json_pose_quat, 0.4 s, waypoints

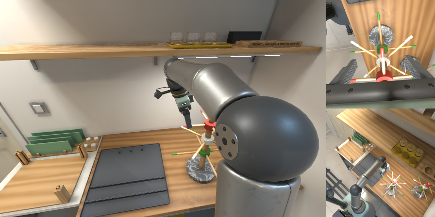R 486 -36 390, -1 -27 -96, 100 -5 0, 102. Base. Head -9 30. Camera 21 136 724, 85 -13 -51, -15 -99 0
{"arm": {"position": [0.486, -0.036, 0.390], "rotation": [0.094, 0.719, 0.681, -0.098], "gripper": 0.102}, "base": [0.000, 0.000, 0.000], "head": [-0.151, 0.532]}

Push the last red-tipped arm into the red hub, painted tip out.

{"arm": {"position": [0.494, 0.022, 0.388], "rotation": [0.148, 0.709, 0.672, -0.156], "gripper": 0.110}}
